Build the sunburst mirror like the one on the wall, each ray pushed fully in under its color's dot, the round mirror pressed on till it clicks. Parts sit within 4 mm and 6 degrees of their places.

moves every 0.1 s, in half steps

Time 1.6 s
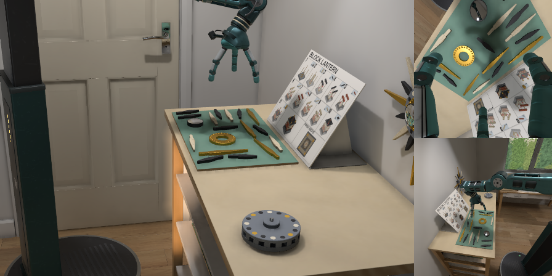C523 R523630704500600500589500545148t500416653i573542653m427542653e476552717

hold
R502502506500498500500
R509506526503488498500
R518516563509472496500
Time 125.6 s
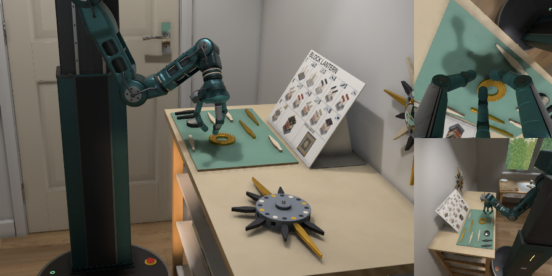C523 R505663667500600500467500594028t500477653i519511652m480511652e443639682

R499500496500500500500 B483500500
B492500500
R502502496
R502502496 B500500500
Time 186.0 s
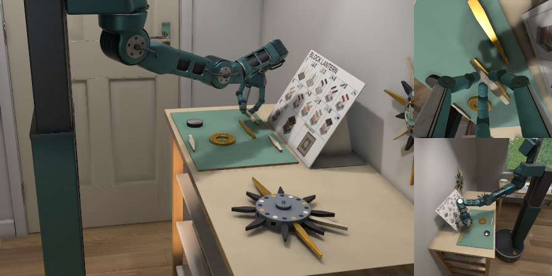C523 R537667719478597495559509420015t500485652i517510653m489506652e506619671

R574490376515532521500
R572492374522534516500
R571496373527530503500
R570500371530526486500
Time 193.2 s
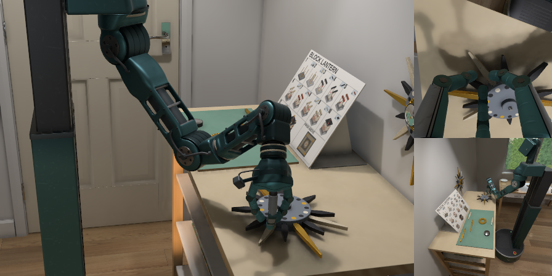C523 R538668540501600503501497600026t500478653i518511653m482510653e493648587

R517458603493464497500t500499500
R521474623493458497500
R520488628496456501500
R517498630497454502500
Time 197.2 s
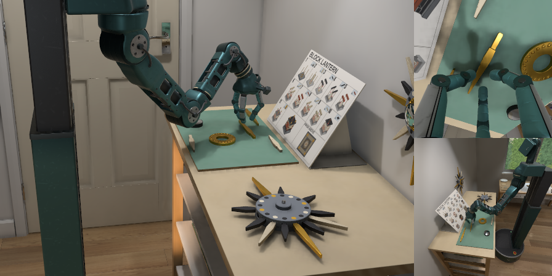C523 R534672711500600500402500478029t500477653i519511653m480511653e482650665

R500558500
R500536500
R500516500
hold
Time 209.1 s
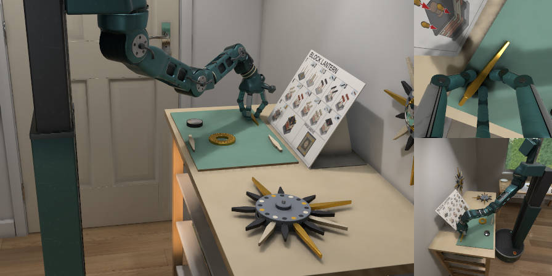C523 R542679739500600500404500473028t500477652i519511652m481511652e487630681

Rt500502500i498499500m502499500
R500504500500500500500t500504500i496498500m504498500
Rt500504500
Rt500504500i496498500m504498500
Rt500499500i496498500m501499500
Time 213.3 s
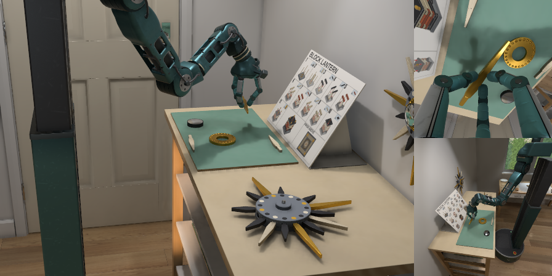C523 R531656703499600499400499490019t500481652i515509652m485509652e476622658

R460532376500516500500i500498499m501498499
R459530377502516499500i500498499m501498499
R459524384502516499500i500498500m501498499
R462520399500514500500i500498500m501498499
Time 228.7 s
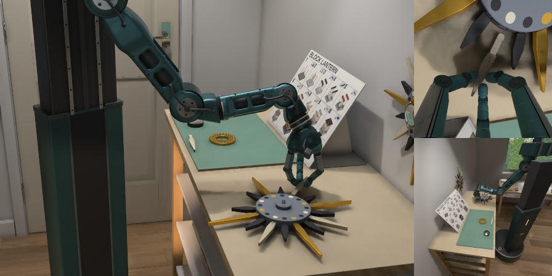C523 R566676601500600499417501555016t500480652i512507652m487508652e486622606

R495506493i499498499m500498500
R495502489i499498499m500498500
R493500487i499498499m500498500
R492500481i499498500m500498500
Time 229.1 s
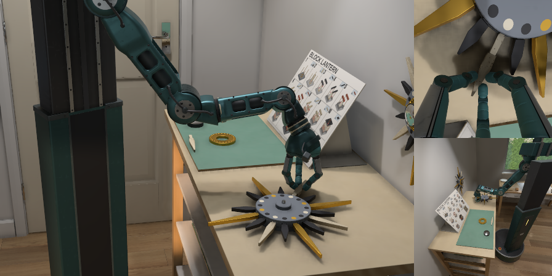C523 R565677599500600499417501555016t500480652i512507652m487508652e484623605

R489498474i500498500m500498500
R486500470i499498499m500498499
R487500475i499498499m500498499
R490500483i499498499m500498499
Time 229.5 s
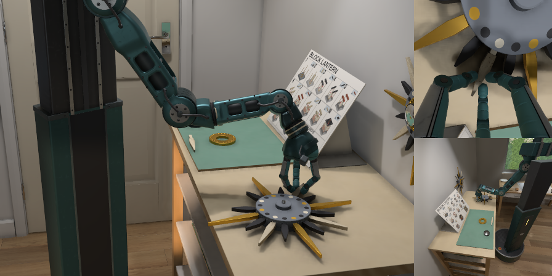C523 R562677594500600499417501555016t500480652i512507652m487508652e482624602

Ri499498499m500498500
R499500498i499498499m500498500
Ri499498499m500498500
Ri500498500m500498500
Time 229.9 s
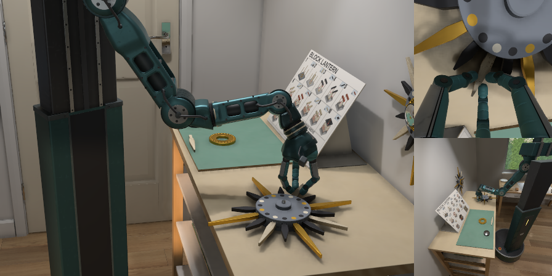C523 R562677593500600499417501555016t500480652i512507652m487508652e481625602

Ri500498500m500498500
Ri500498500m500498500
R499500498i499498499m500498499
Ri499498499m500498499
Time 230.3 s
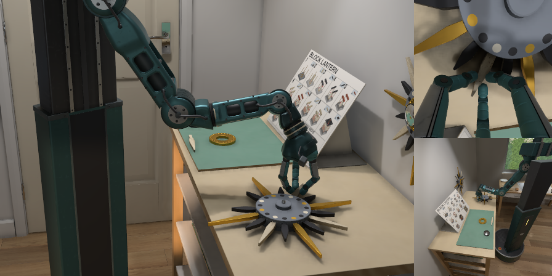C523 R562677593500600499417501555016t500480652i512507652m487508652e481625602

Ri499498499m500498499
Ri500498499m500498500
Ri500498499m500498500
Rt500503499i500498500m500498500
R499498498t500501500i500499500m500499500
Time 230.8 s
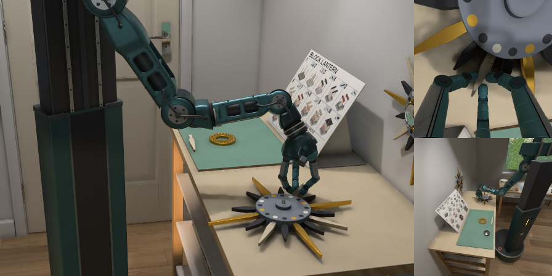C523 R562677593500600499417501555016t500480652i512507652m487508652e481625602

R499496498t500499500i501500500m499500500
R499484498t500499500i501501500m499501500
R497470502t500501500i499500500m500500499
R486462515499498498500t500500499i501501500m499501500
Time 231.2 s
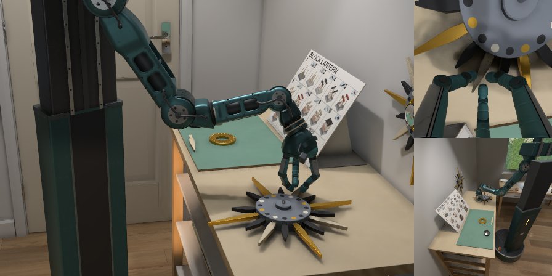C523 R561674593500600499417501556018t500479653i513507652m486508652e481625602

R472462533498498497500t500497500i507504500m495503500
R448470562499494498500t500497500
R428480586498490501500
R417488597500486503500i503502501
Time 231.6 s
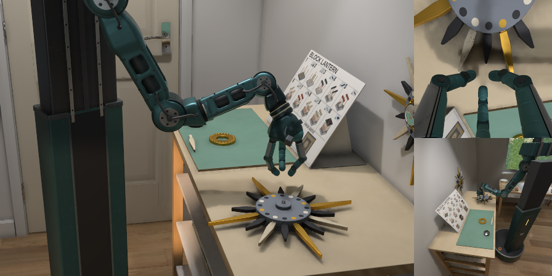C523 R551667605502600497414503552027t500477652i518511652m482511652e472629606

R413494599501482504500m499501501
R413498599501478504500
R412498597501474504500
R411498598501472504500
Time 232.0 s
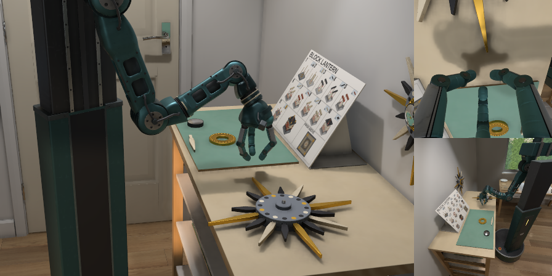C523 R532666626500600497407502537029t500477652i520511653m480511653e460633611

R409498597501470504500
R409496597501468504500
R408496595502464503500
R405496595502462503500
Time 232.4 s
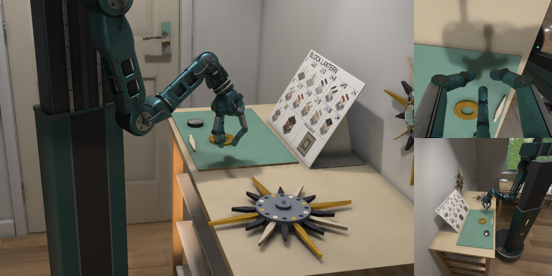C523 R513665647499600497401500514029t500477652i520512653m480511653e450635612

R406496592504462502500
R411496586503462500500
R418494578504464499500
R437496560504474499500
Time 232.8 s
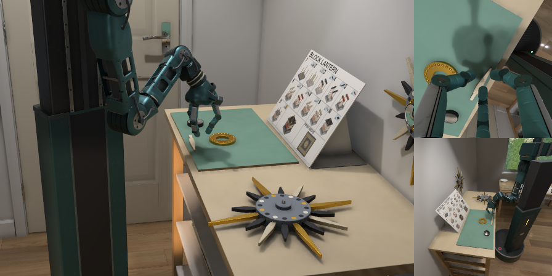C523 R494664665501600498401501487029t500477652i520512653m480511653e445636614

R458498537504484502500
R481500518501492502500
R495500506501496502500
R501500502
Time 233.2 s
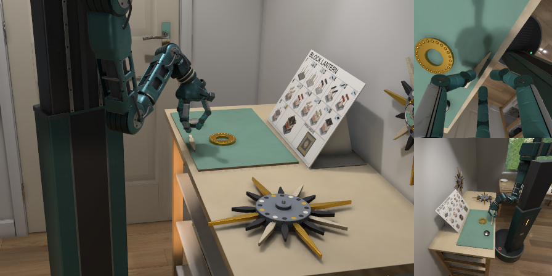C523 R488664670501600499402500479029t500477652i520512653m480511653e444636615

hold
hold
hold
R500516500
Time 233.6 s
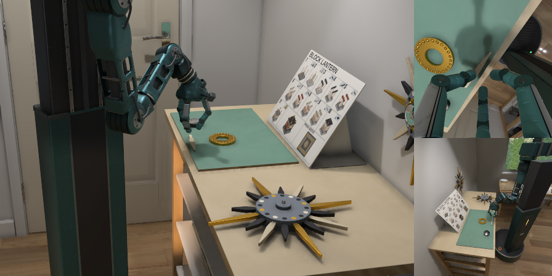C523 R488664671500600500402500479029t500477652i520512653m480511653e444636615

R501536502
R501556502500502500500
R500566500
R498554501
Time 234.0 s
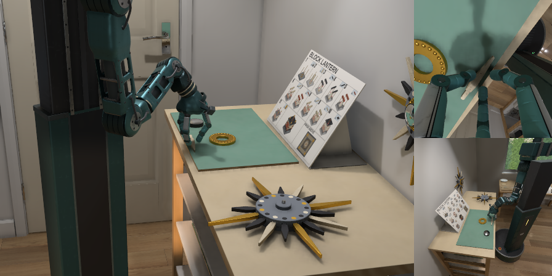C523 R489676671500600499402500480029t500477652i520512653m480511653e442636611

R498534501
R500516500
hold
Rt500505500i496497500m504498500
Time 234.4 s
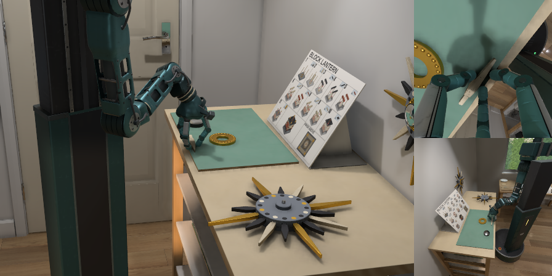C523 R488678671500600500402500479029t500477652i520511652m481511652e442636610

hold
R500504500500500500500t500505500m504498500
Rt500505500i496498500m504498500
R499504498t500500499i496498500m504498500
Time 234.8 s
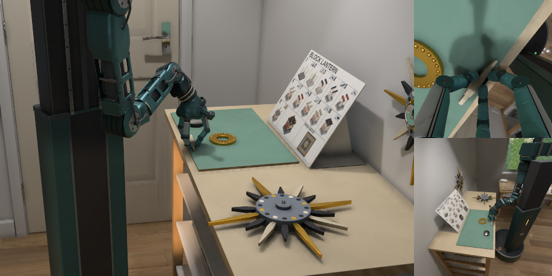C523 R489678671501600500402501480020t500482653i516509653m484509653e442636610

Rt500502499i498499499m502499499
Rt500503498i497498498m503498498
Rt500505499i499499499
hold
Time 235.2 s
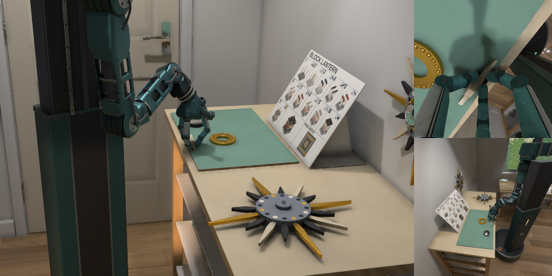C523 R489679671501600500402501480017t500482652i514508652m486508652e442636610

Rm501499499
hold
hold
R499486498
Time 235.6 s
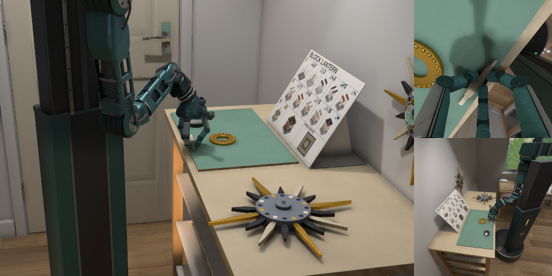C523 R488678671501600500402501480018t500482653i514508652m486508652e442636610

R504470495500504503500
R525460477500524503500
R547462449499548506500t500504498i499498499m501498499
R567468422499564506500i499498500m501498500
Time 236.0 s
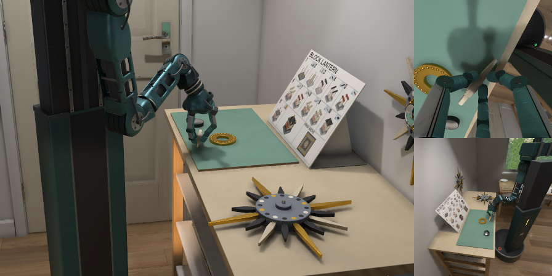C523 R495671663498600501400498504017t500482653i514508652m486508651e444636612

R580474406495572503500i500498500m501498500
R584480398494574502500i500498500m501498500
R585482395494572502500i500498499m501498499
R582482392494572499500i500498499m501498499
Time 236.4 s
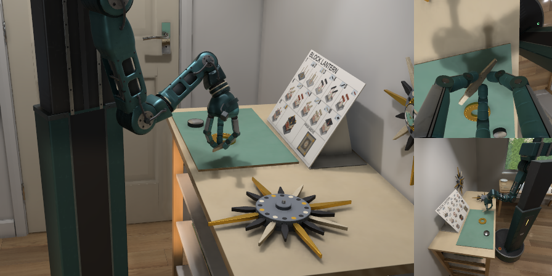C523 R513666641495600500416496555018t500482653i514508652m486508652e452635614

R582482392494570499500i500498499m501498499
R581484390494566499500i500498499m501498499
R579484390496564498500i500498500m501498500
R577482388497562495500i500498500m501498499
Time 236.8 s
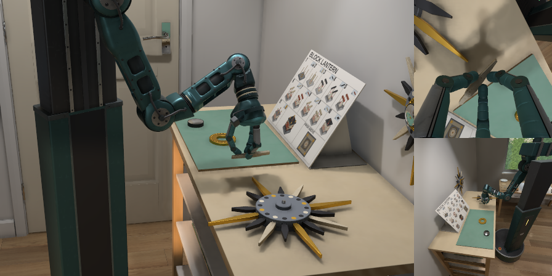C523 R530663618496600500453498588018t500482653i514508652m486508652e465631613

R576480389497556495500i500498500m501498499
R569478394498550497500i500498499m501498499
R561480403498544497500i500498500m500498500
R545486426498532497500i500498500m500498500
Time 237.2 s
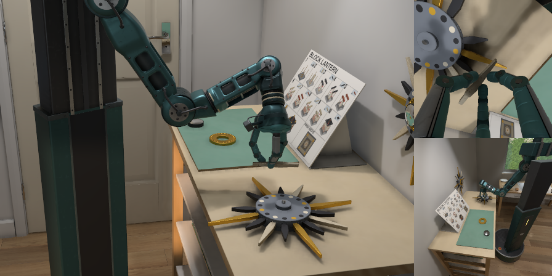C523 R544658596498600500487500599018t500482653i514508652m485508652e480625607

R529490452499520496500i500498500m501498499
R514494478i500498499m501498499
R502498496499502498500i500498499m501498499
Ri500498500m501498500
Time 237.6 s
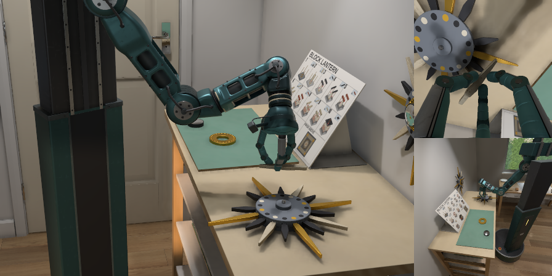C523 R547657591500600500493500600018t500482653i514508652m486508652e484623604

R498500501i500498500m501498499
Ri500498500m501498499 B500500499
Ri500498499m501498499 B500500492
Ri500498499m501498499 B500500478
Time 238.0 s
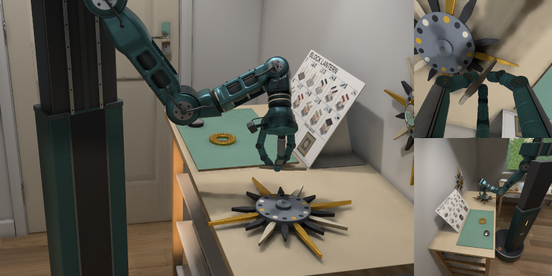C523 R546658589500600500494500600018t500482653i514508652m486508652e484623604

R499500498i500498500m501498500 B500500461
Ri500498500m501498500 B500500448
R499500496i500498500m501498500 B500500437
Ri500498499m501498499 B500500432
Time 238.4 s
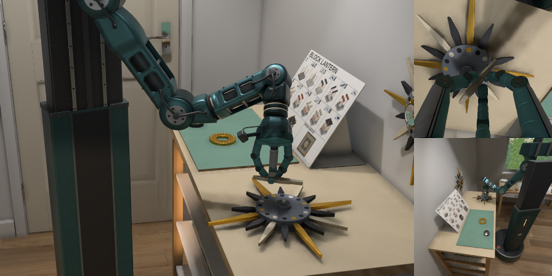C523 R540658570500600500510500599018t500482653i514508652m486508652e481623596

Ri500498500m501498499 B500500430
Ri500498500m501498499 B500500431
Ri500498500m501498499 B500500436
Ri500498499m501498499 B500500446
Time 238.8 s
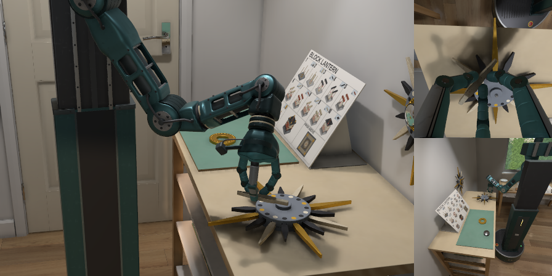C523 R528658548500600500530500595018t500482653i514508652m486508652e476623584

Ri500498499m501498499 B500500459
Ri500498499m501498499 B500500474
R501500502i500498500m501498499 B499500489
R502500503i500498500m501498499 B492500499
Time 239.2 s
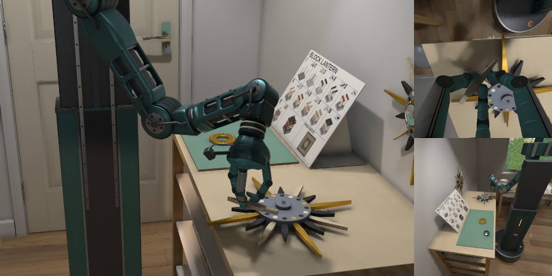C523 R523658541500600500536500593018t500482653i514508652m486508652e473623580

Ri500498500m501498499 B479500502
Ri500498500m500498500 B463500501
Ri500498500m500498500 B451500501
Ri500498500m501498500 B444500500
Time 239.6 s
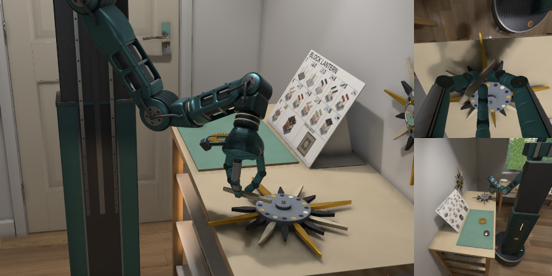C523 R520658558499600500536500593018t500482653i514508652m485508652e470623594

Ri500498499m501498499 B442500500
R500500500i500498499m501498499 B443500500
Ri500498499m501498499 B450500500
Ri500498500m501498499 B461500500
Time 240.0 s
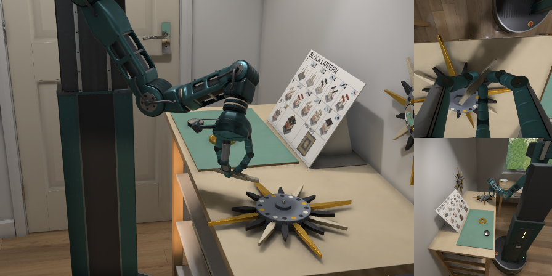C523 R515657582500600500536500593018t500482653i514508652m486508652e465623618

Ri500498500m501498499 B475500500
Ri500498500m501498499 B490500500
Ri500498500m501498500
Ri500498500m501498500
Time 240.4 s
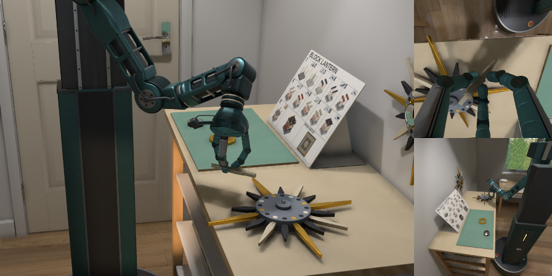C523 R514657585500600500536500593018t500482653i514508652m486508652e463623624

Ri500498500m501498500
Ri500498499m501498499
Ri500498499m501498499
Ri500498499m501498499
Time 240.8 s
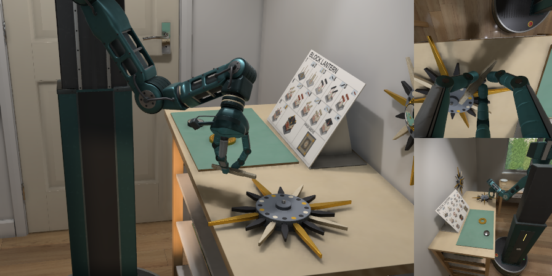C523 R514657586500600500536500593018t500482653i514508652m486508652e463623624

Ri500498500m501498499
Ri500498500m501498499
Ri500498500m501498499
R500502500i500498499m501498499
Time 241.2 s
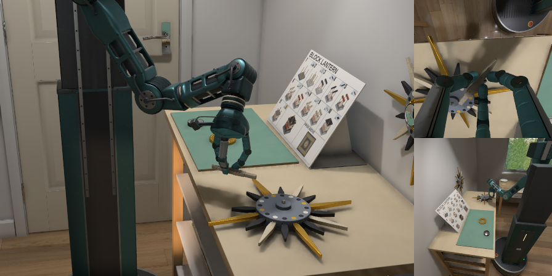C523 R514658585500600500536500593018t500482653i514508652m486508652e463623624

R498516501i500498499m501498499
R499536498499500498500i500498500m501498500
R501564494496500498500i500498500m501498499
R500580493496502498500i500498500m501498499
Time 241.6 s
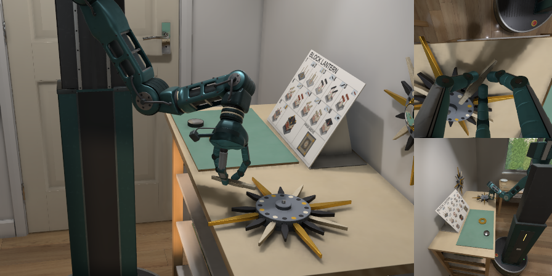C523 R514668584500600498536501593018t500482653i514508652m486508652e461624625

R499570496498502497500i500498500m501498499
R502548499i500498500m501498500
R504524499i500498500m501498500
R508510497i500498499m501498499
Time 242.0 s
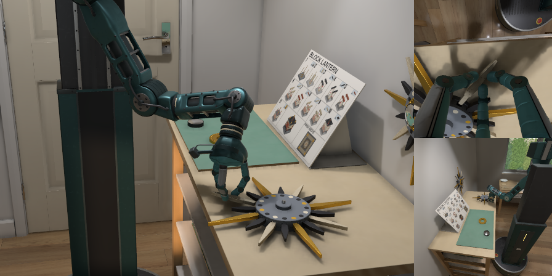C523 R515677584501600498537502593018t500482653i514508652m486508652e459626626

R511502495i500498499m501498499
R514500492i500498499m501498499
R522498489i500498500m501498499
R527500486i500498500m501498499
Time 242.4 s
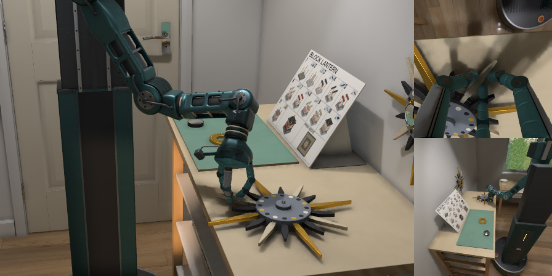C523 R519677582501600498537502593018t500482653i514508652m486508652e463623624

R528500485i500498500m501498499
R525498487i500498500m501498500
R514498492i500498500m501498500
Ri500498499m501498499
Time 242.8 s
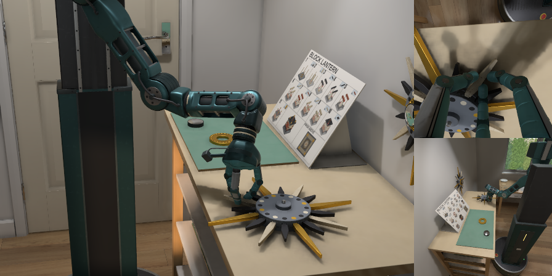C523 R523677580501600498537501593018t500482653i515508652m486508652e468620622

Ri500498499m501498499
Ri500498499m500498499
Rt500503499i500499500m500498500
Rt500501500m500499500
R502496499t500499500i501500500m499500500
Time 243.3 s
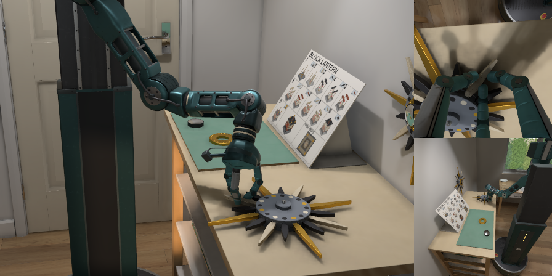C523 R523677580501600498537502593018t500482653i515509652m486508652e467620622

R502484499t500499500i501501500m499501500
R498470501500498500500t500500499i500500499m500500499
R487464507499494498500t500499500i501501500m499501500
R469464515499490498500t500494500i506504501m494504501
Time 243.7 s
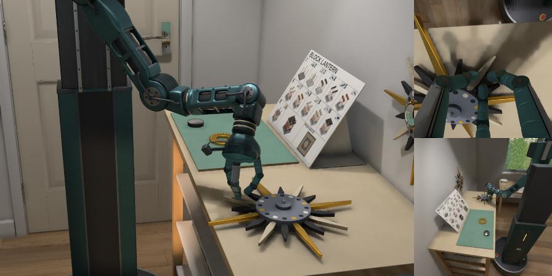C523 R522671580502600497535502594020t500481653i515509651m485509652e466621623

R435466529500482500500t500488500i512507501m488507501
R404470544501478502500t500484500i515509501m485509501
R392478548502478503500t500483500i517510500m483510500
R399484545503480505500t500482500i517510500m483510500
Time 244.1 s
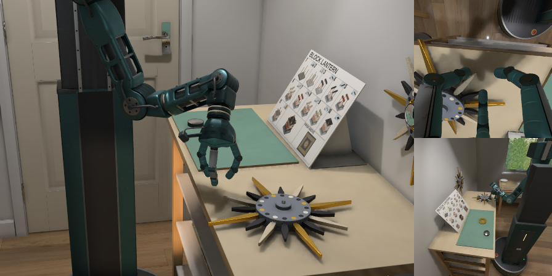C523 R505665588503600498521502598053t500464653i530517653m471517653e450631629

R423488533503486505500t500482500i517510500m483510500
R452494522503492505500t500482500i517510500m484510500
R478498511502496503500
hold
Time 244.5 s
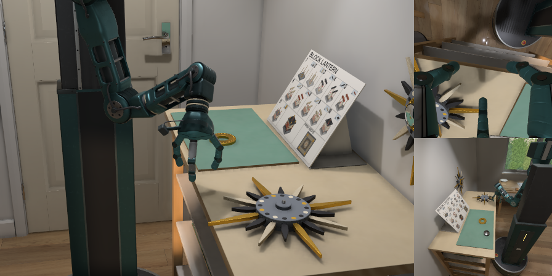C523 R493663594501600500514500599096t500443653i549528653m452528653e440634633

Ri502501500
hold
hold
B500500505
B500500514
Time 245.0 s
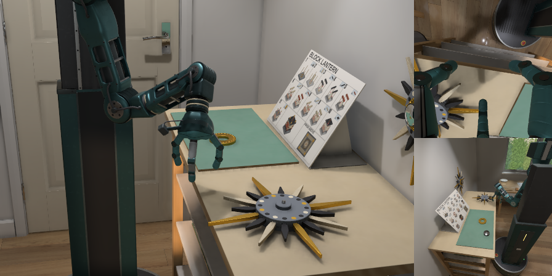C523 R493663594500600500513500599101t500441653i551530653m449529653e440634633

B500500525
B500500535
B500500544
R501500502 B500500553
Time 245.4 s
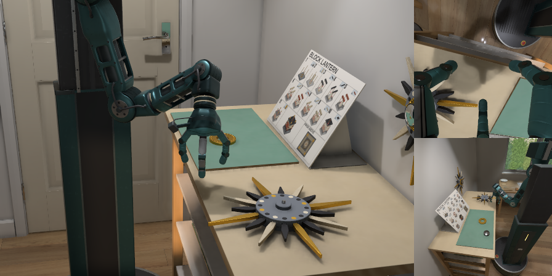C523 R499663602500600500504500600101t500441653i551530653m449529653e443634636

B500500560
B500500566
B500500571
B500500575
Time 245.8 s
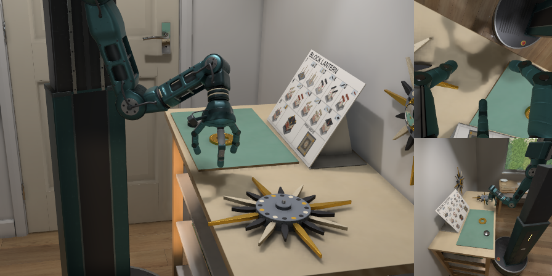C523 R509663619500600500484500599101t500441653i551530653m449529653e447634642

B500500579
B500500581
B500500581
B500500580
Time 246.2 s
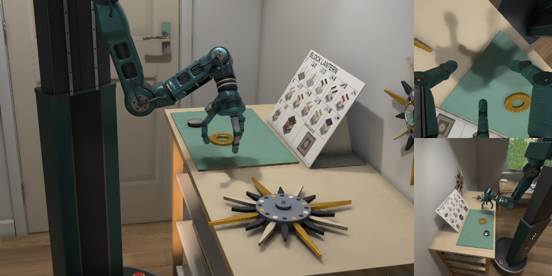C523 R516663643500600500461500592101t500441653i551530653m449529653e451634650

B500500578
B500500574
B500500570
B500500565
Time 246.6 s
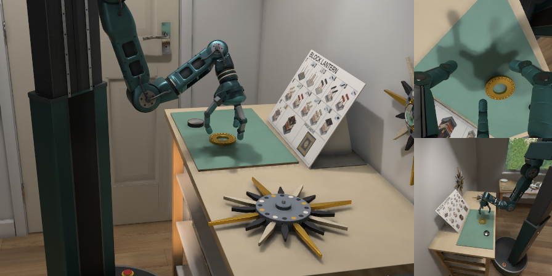C523 R518663666500600500441500581101t500441653i551530653m449529653e452634658

B500500558
B500500549
B500500540
B500500531
